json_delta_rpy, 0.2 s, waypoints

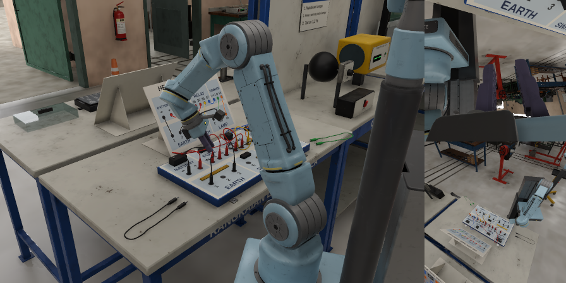R 342 -263 158, -50 -7 -86, 15 -99 -1, 23. Base. Camera 55 708 666, 25 -87 -43, -96 -28 0

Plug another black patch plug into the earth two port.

{"arm": {"position": {"x": 50.9, "y": 54.7, "z": -20.3}, "rotation": {"roll": -2.1, "pitch": 15.2, "yaw": 23.1}}, "base": {"forward": 0.4, "left": 0.2, "turn_left": 0.0}}
